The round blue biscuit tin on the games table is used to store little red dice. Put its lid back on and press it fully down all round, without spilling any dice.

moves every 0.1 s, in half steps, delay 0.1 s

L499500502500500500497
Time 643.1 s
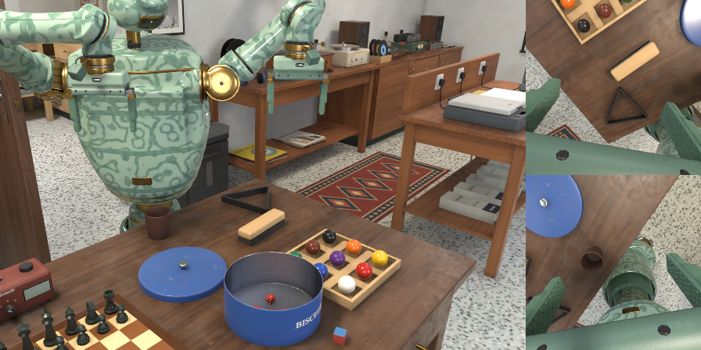C523 R414580496501600500400501496110e343532513 L522575517501600501400501496110e530518589

L489506494
R499498502 L477514484497502500494
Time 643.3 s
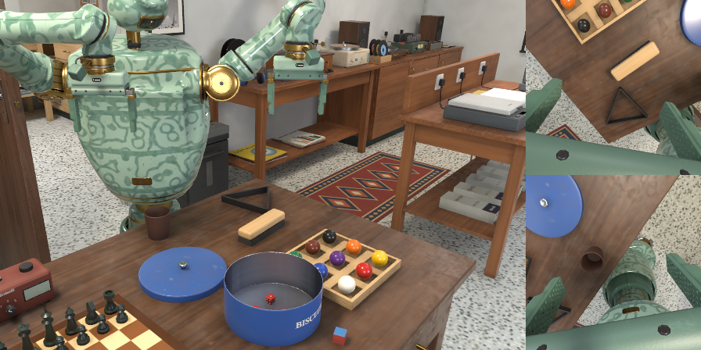C523 R414580496501600500400501496110e343532513 L521575517501600500400501496107e530518589

R499498502 L460526473494506501500
L443536462492508501493
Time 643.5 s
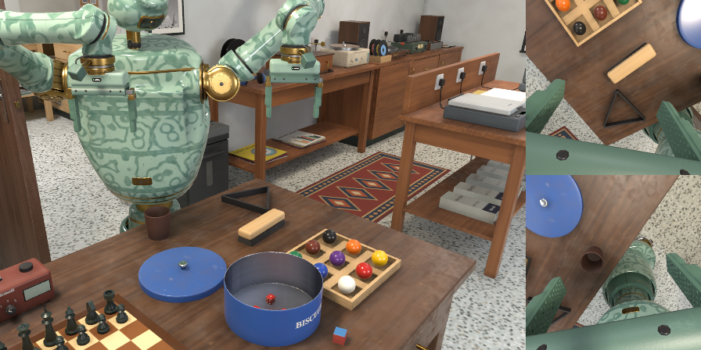C523 R414580496501600500400501496110e343532513 L518578515501600499400501497101e530518587

L433544456490508502500
L427550451490508502493
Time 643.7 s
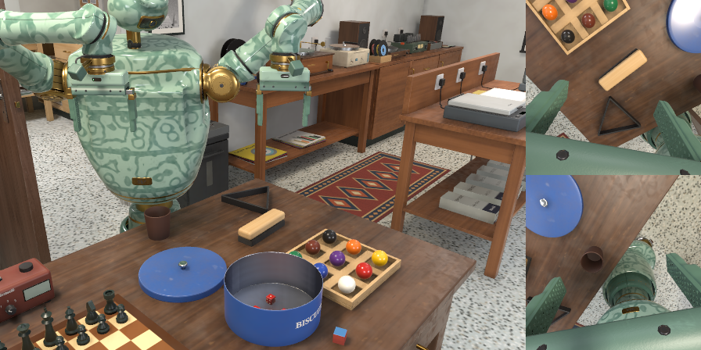C523 R414580496501600500400501496110e343532513 L511582510501600496400501500094e530518583

L425554450489508501500e496508438
L425554450487510503493e503522433
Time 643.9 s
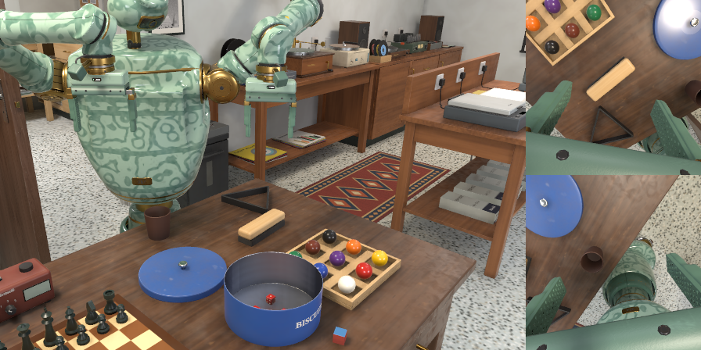C523 R414580496501600499400501496110e343532513 L503588505500600493400501504087e529518576

L427554451489510504500e497520431
L428556452489508504493e491520428
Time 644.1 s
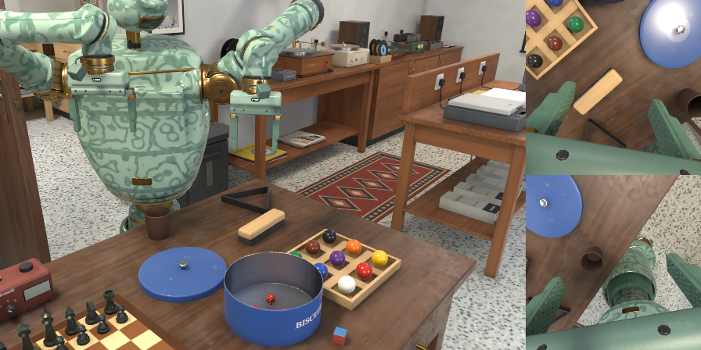C523 R414580496501600500400501496110e343532513 L495594499499599489400500508080e529520568

L427558451487508503500e485522426
L429558450487510503493e484530425
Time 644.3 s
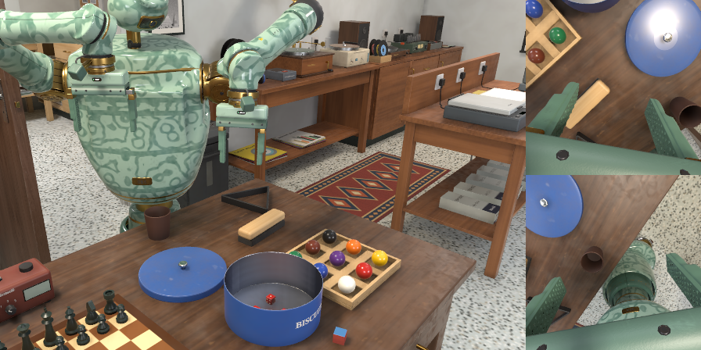C523 R414580496501600499400501496110e343532513 L487601494498599486401500511073e528522560

L431560452487510503500e489546424
L433562453487508503493e486552425
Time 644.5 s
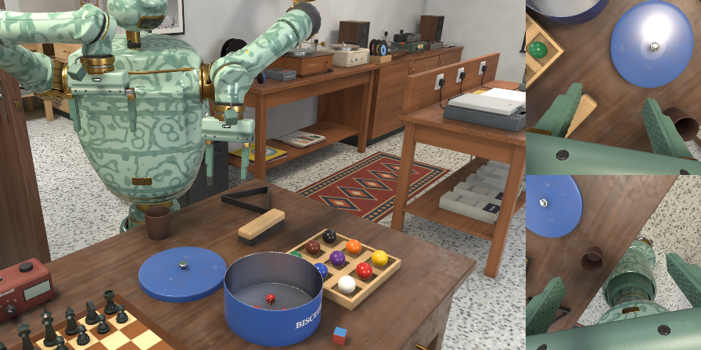C523 R414580496501600499400501496110e343532513 L480607488497598482401500515066e525524551

L434566454487508503500e484558428
L436570456487510503500e483564432
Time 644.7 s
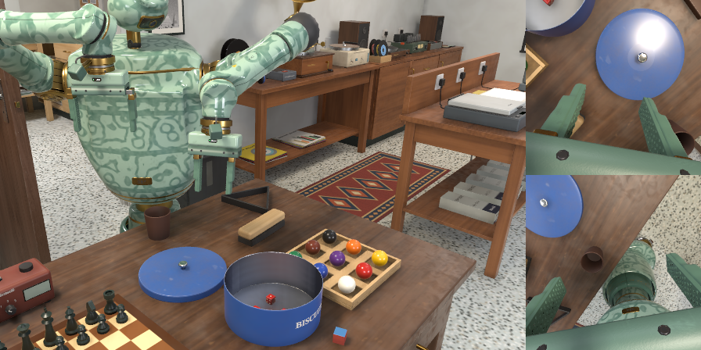C523 R414580496501600499400501496110e343532513 L472614483496598479402500518059e523530543

L440574459487510503500e472558436
L445578460489508504500e467552442
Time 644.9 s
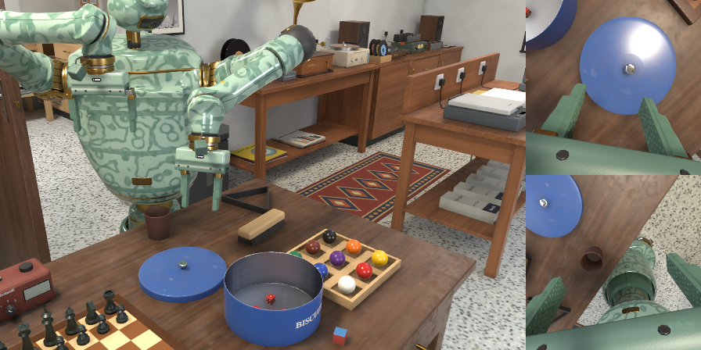C523 R414580496501600500400501496110e343532513 L466622478495597475402500521059e521537535

L454578468489508504500e468550451
Re500500500 L468572479489508504500e478546464
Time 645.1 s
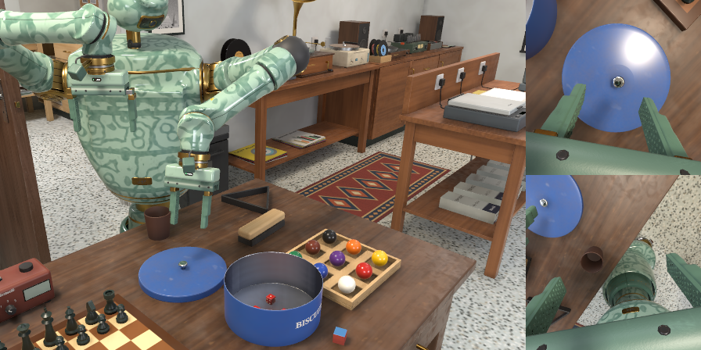C523 R414580496501600499400501496110e343532513 L460631474493596472403500524059e517542528

L482556488490506502500e489538478
L492540494e493528487
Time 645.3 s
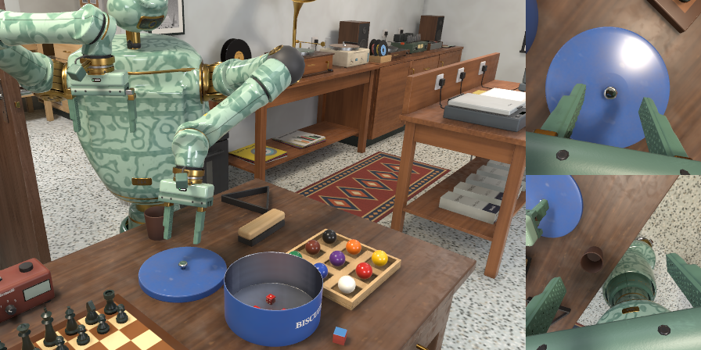C523 R414580496501600500400501496110e343532513 L457639472491595469404500527059e514547524

L500524497497502500500e498518493
L500508500e501508498
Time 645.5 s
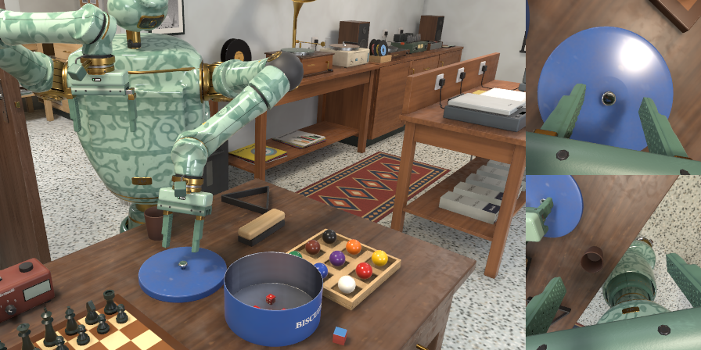C523 R414580496501600499400501496110e343532513 L456642472490594468404500528059e513551522

hold
hold
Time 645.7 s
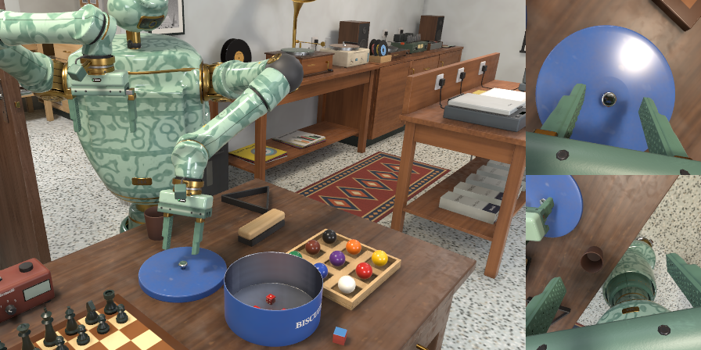C523 R414580496501600500400501496110e343532513 L456643472490594468404500529059e513552522

hold
hold
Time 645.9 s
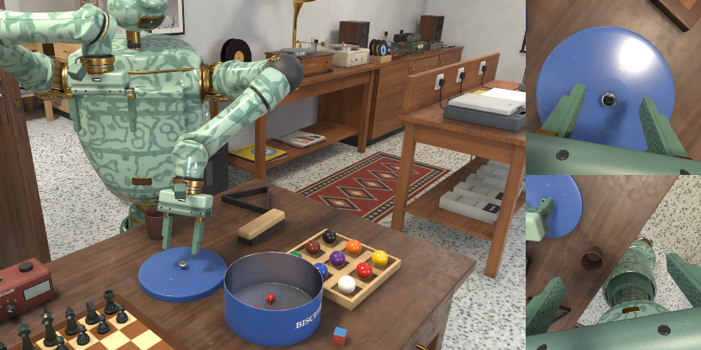C523 R414580496501600500400501496110e343532513 L456643472490594467404500529059e513552522

L502516501498500499491
L503534505498500499483
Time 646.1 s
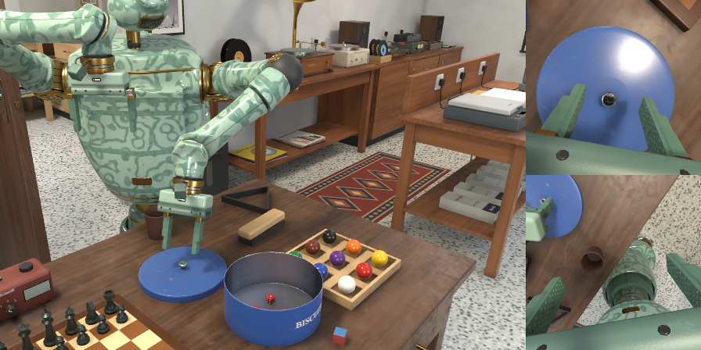C523 R414580496501600500400501496110e343532513 L456644472490594467404500529059e513552522

L503540505e501532493
L502540504e502534494
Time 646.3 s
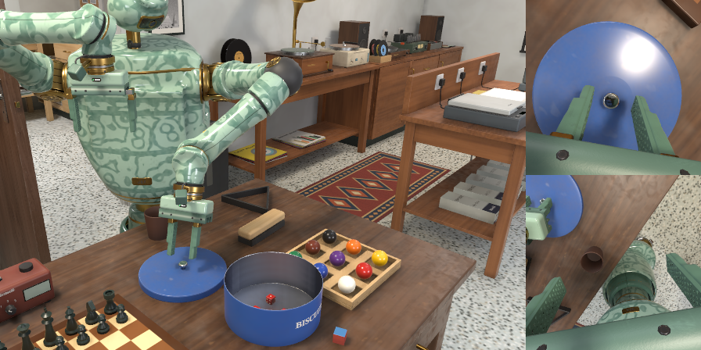C523 R414580496501600500400501496110e343532513 L457648472491594467404501529042e513554521

L502530501e499528494
L500520500e504522498
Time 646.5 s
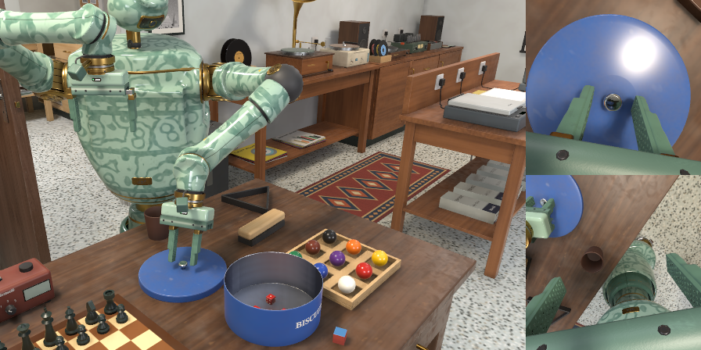C523 R414580496501600500400501496110e343532513 L457652473491594467404501529042e513557520

L500510500e501510498
hold
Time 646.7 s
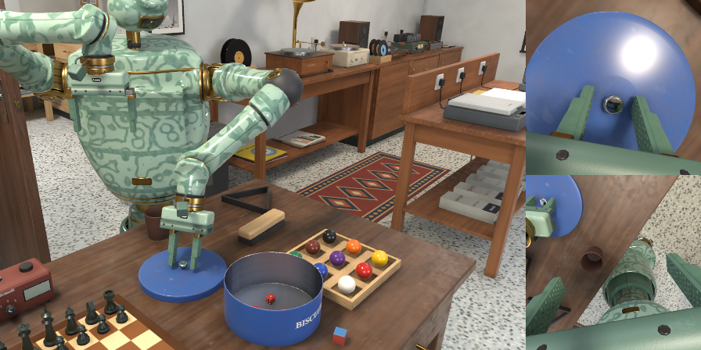C523 R414580496501600500400501496110e343532513 L457654472491594467404500529042e513560520

hold
L500498503500500500460
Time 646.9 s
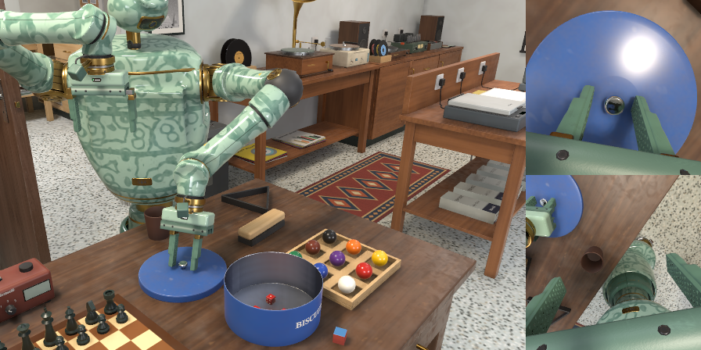C523 R414580496501600500400501496110e343532513 L457654472491594467404501529042e513560520

L500498503500500500460
L499498502500500500475
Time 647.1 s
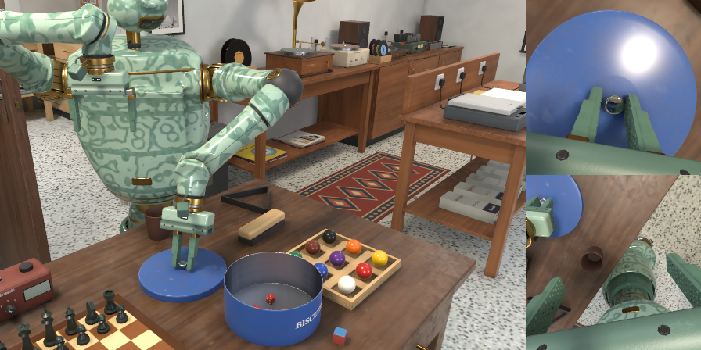C523 R414580496501600500400501496110e343532513 L457654472491594467404500529021e513560520

hold
hold
hold
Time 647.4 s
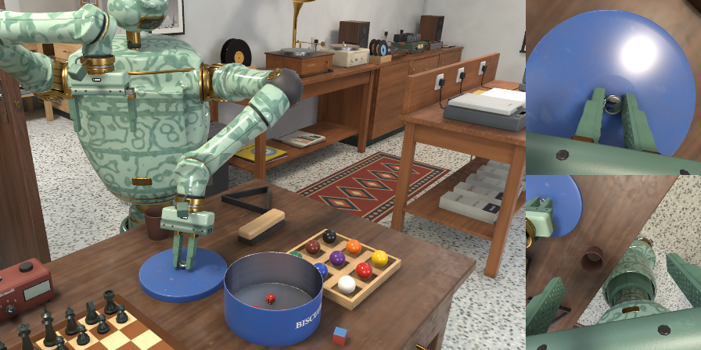C523 R414580496501600500400501496110e343532513 L457654472490594467404500529020e513560520

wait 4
L500484503
L500466503
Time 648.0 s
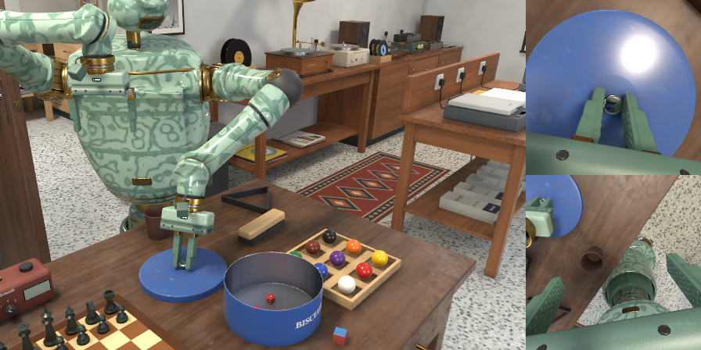C523 R414580496501600500400501496110e343532513 L457654473491594467404500529020e513560520

L500448500
L500432500
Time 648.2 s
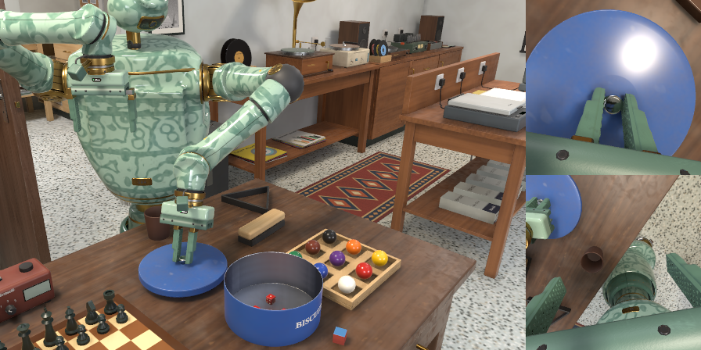C523 R414580496501600500400501496110e343532513 L457650473490594467404500529020e513558521

L504416498e517456524
L513412493e521458528
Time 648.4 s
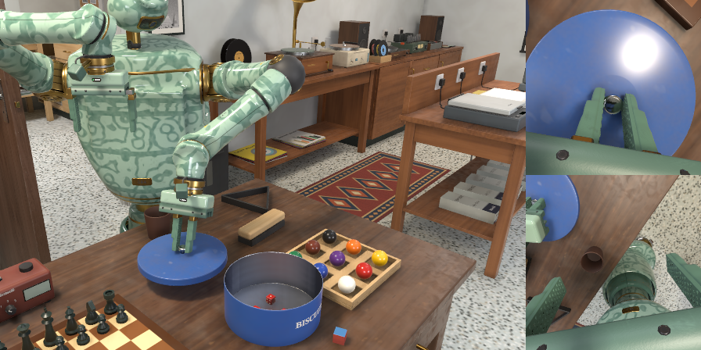C523 R414580496501600500400501496110e343532513 L457641472491594467404501529020e514552522

L534420481
L553436466
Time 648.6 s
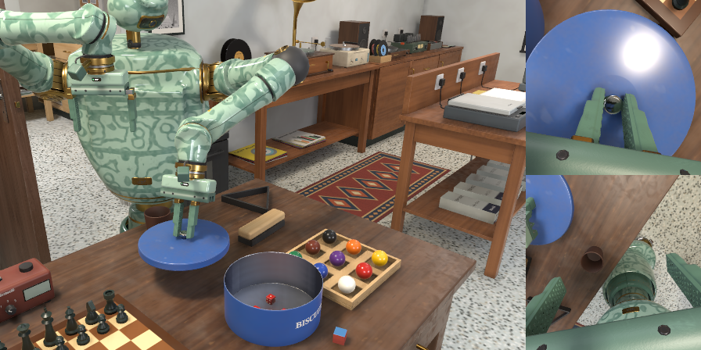C523 R414580496501600500400501496110e343532513 L459632471491594467404500529020e516548526

L569460456
L576478451
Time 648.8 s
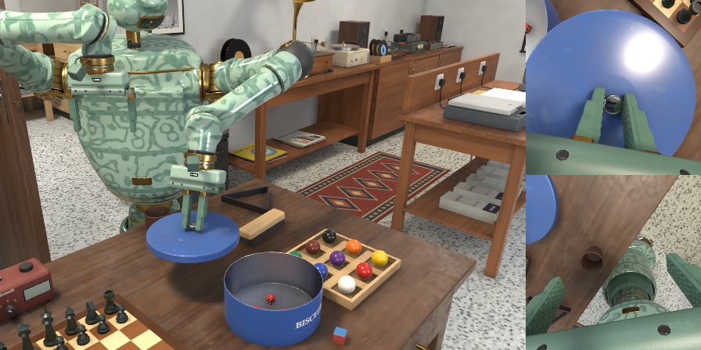C523 R414580496501600500400501496110e343532513 L466626467490594467404500529020e519545529

L580490449
L580496449e522528508
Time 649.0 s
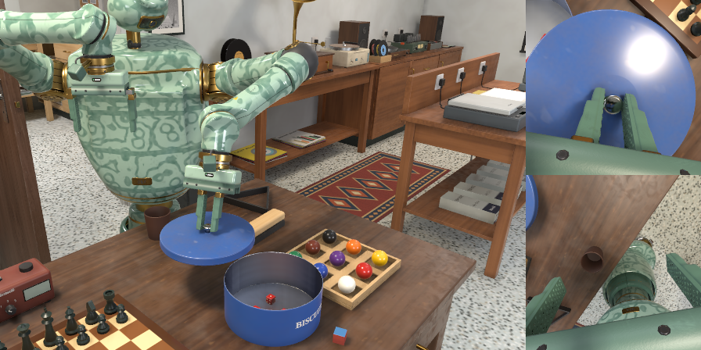C523 R414580496501600500400501496110e343532513 L475624461491594467404500529020e522546531

L582498450
L583500449
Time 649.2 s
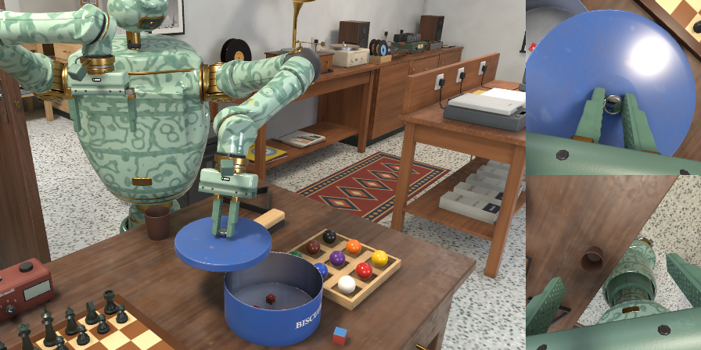C523 R414580496501600500400501496110e343533513 L483625456491594468404500529020e525549532

L580498449499500502500
L577502452
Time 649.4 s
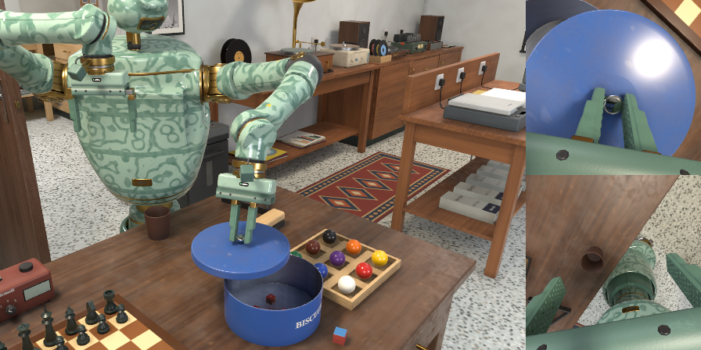C523 R414580496501600500400501496110e343533513 L492625450490594468404500529020e526552532

L568510457
L553516466
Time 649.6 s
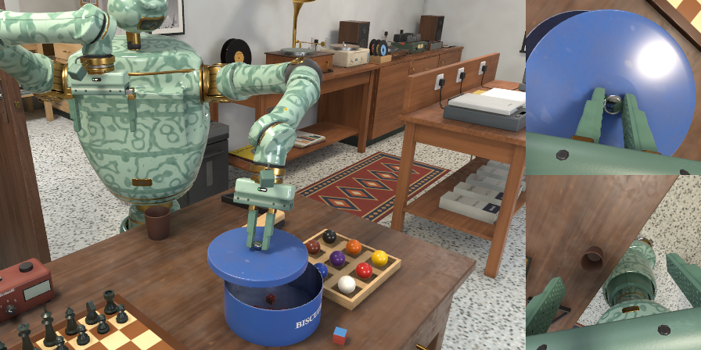C523 R414580496501600499400501496110e343533513 L501625444490594468404499529020e525555531

L532518480
L515518491e491504492
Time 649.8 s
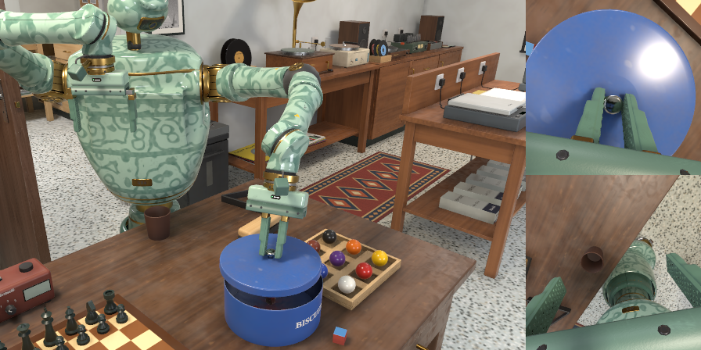C523 R414580496501600500400501496110e343533513 L506627441490594468404500529020e524558529

L504510498
hold
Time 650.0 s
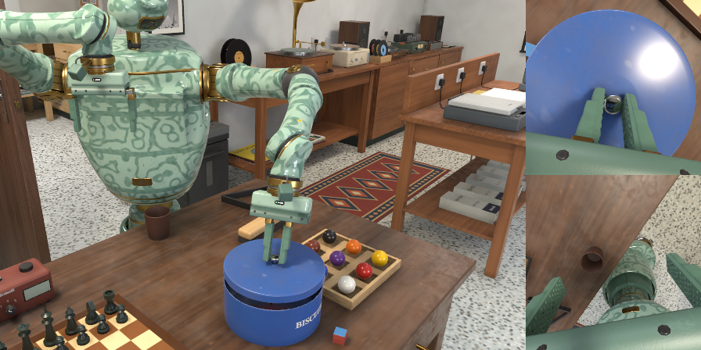C523 R414580496501600500400501496110e343532513 L507629440490594467404500529020e523559528

hold
hold
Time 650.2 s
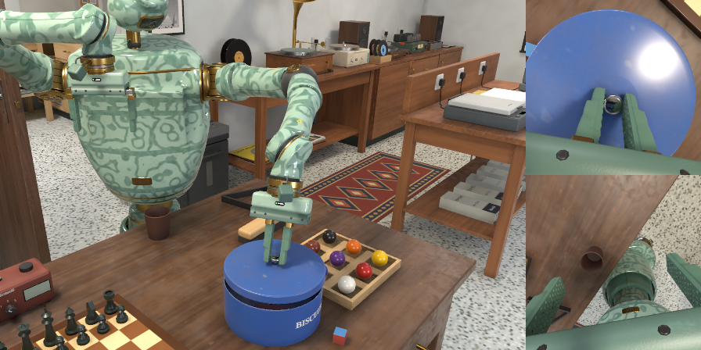C523 R414580496501600500400501496110e343532513 L507630440490594467404500529020e523559528

L497504500498500499500
L496510499500500497500
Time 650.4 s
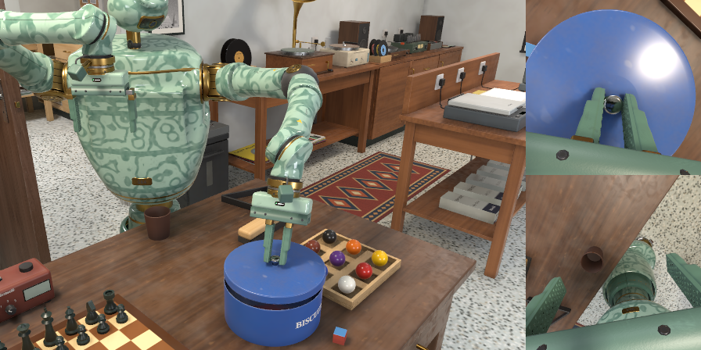C523 R414580496501600500400501496110e343532513 L507630440490594467404500529020e523559528

L496514499
L498514499
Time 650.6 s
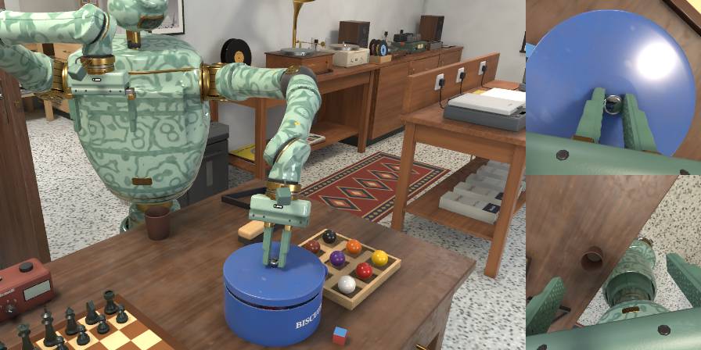C523 R414580496501600500400501496110e343532513 L507631440491594467404501529020e523559527

L499514502
L500514503
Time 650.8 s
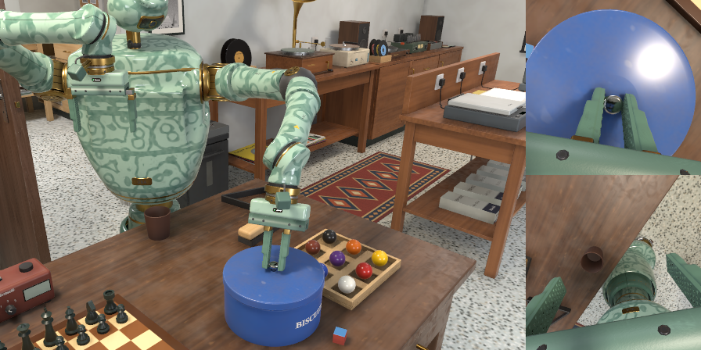C523 R414580496501600500400501496110e343532513 L507633440491594467404501529020e522560527

L499514502
L500512500
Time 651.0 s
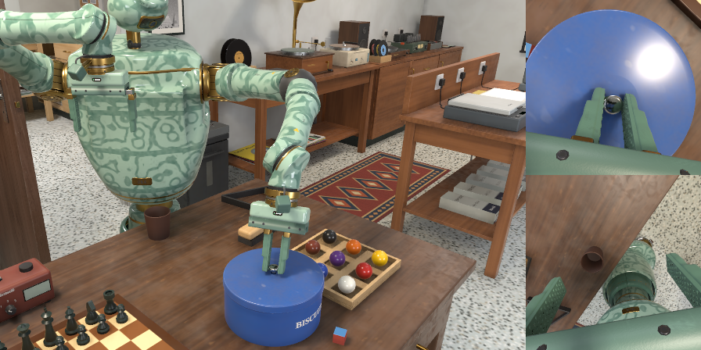C523 R414580496501600500400501496110e343532513 L507635440491594467404501529020e522561526

L500510500
L498510499
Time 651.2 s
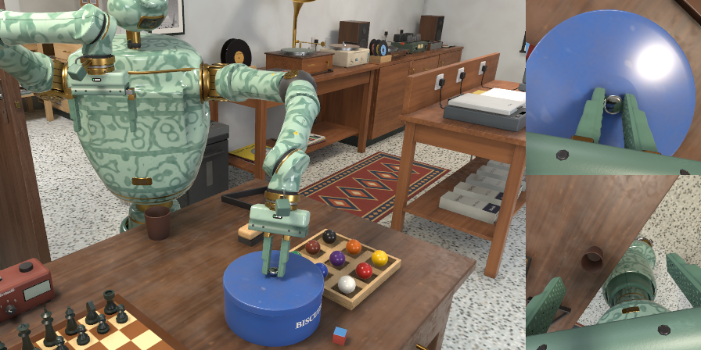C523 R414580496501600500400501496110e343532513 L507636440491594467404501529020e522562526

L498512499
L498514499
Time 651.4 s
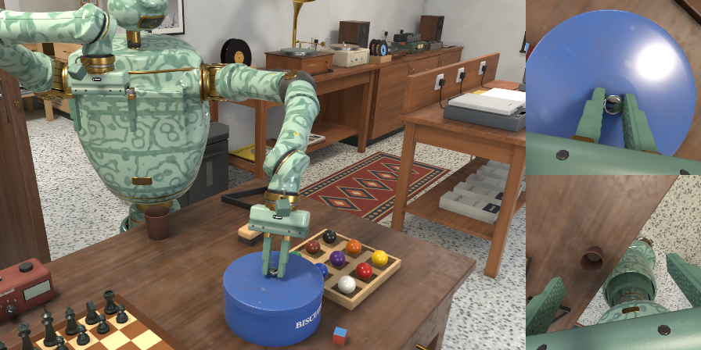C523 R414580497501600499400501496110e343532513 L507637440491594467404501529020e522562526

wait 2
L500508500
R501500498 L500504500
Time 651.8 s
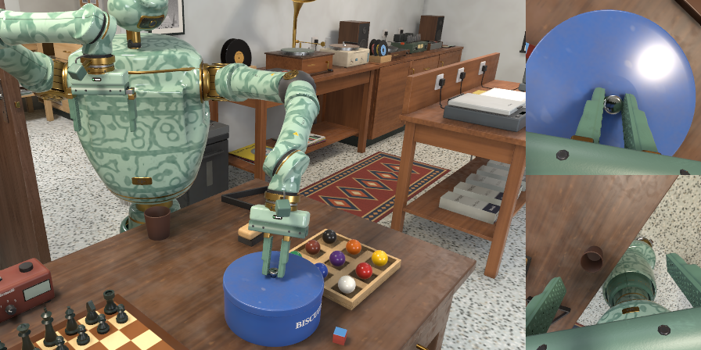C523 R414580497501600499400501496110e343532513 L507637440491594467404501529020e522562526

L500502500
L499502502500500500518
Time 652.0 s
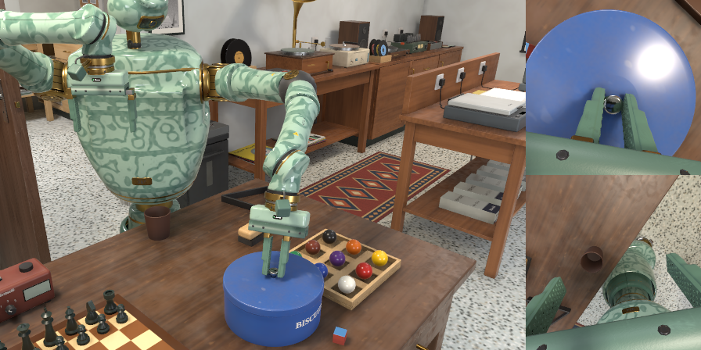C523 R414580496501600500400501497110e343532513 L507637440491594467404501529020e522562526

hold
L500500500
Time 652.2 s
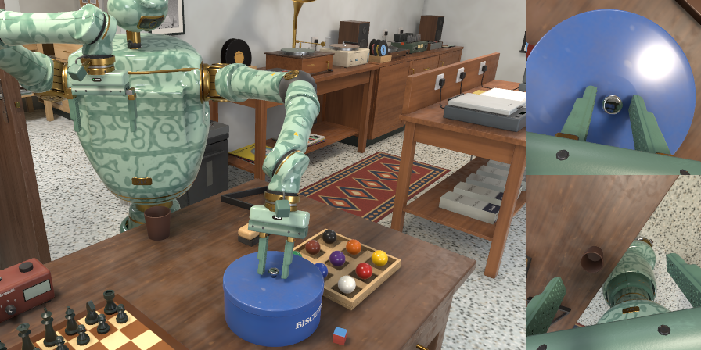C523 R414580496501600500400501497110e343532513 L506637440491594467404501529039e522562526

R499498502
L499494502500500500506
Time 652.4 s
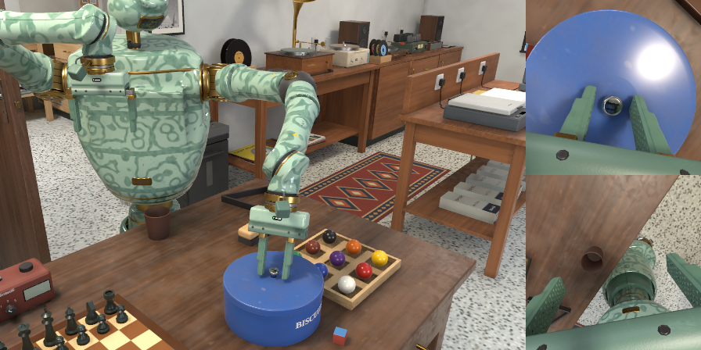C523 R414580496501600500400501496110e343532513 L507637440491594467404501529038e522562526

L499482502
L499464504500500500513
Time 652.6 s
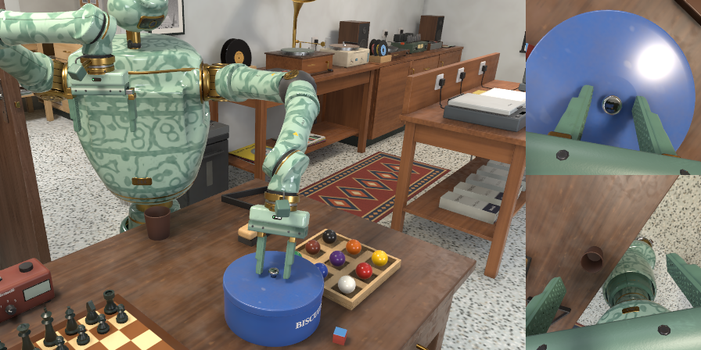C523 R414580496501600500400501496110e343532513 L506636440491594467404501529044e522562526

L498442509
L496426515500500500515
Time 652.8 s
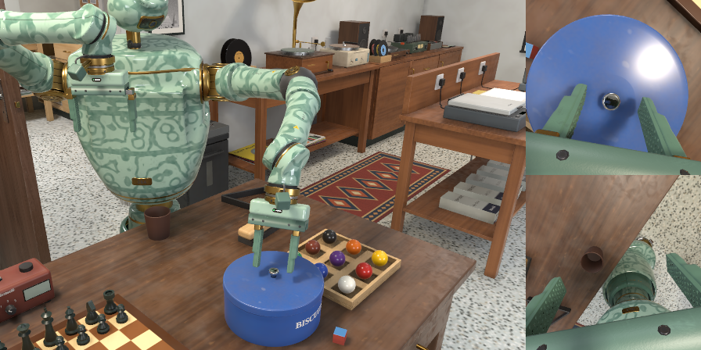C523 R414580496501600500400501496110e343532513 L506632440491594467404501529057e522560527

L493418528
L490418538500500500508
